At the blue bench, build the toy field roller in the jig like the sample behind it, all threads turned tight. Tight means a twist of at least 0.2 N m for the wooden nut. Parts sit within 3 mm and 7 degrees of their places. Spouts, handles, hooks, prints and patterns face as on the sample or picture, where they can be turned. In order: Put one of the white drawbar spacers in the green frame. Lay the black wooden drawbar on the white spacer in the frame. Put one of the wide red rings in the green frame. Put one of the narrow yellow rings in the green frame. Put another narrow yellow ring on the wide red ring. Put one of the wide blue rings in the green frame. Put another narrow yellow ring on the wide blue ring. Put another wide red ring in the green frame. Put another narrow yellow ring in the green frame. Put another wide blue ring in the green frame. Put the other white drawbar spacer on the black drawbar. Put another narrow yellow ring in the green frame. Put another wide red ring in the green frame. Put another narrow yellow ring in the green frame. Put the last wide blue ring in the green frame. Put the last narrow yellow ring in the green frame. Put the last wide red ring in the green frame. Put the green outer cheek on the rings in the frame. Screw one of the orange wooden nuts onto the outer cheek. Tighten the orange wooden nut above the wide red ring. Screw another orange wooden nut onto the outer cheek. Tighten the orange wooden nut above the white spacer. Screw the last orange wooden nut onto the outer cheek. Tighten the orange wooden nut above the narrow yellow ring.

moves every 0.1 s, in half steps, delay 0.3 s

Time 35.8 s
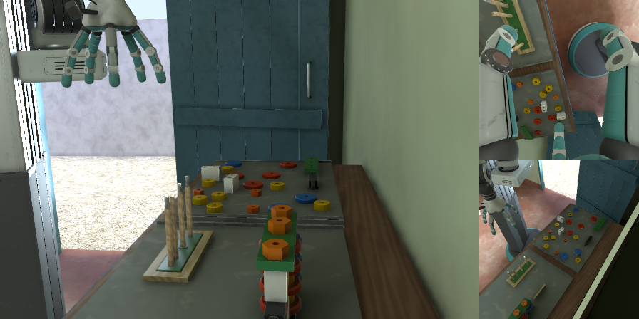C513 R440511467500600500474500596158t500410647i585472647m553573647r447573647l415472647e396385534

R498536501e498540501
R498538501e500540500
R501538502e500540500
R501536502e498540501
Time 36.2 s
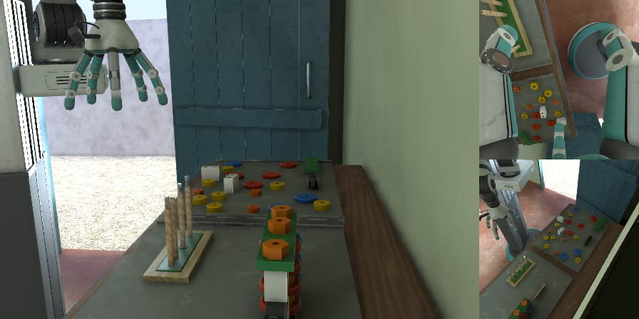C513 R440520467500600500474500596158t500410647i585472647m553573647r447573647l415472647e396392534

R498526501e495538508
R498512501e496522505
Re498506501
hold
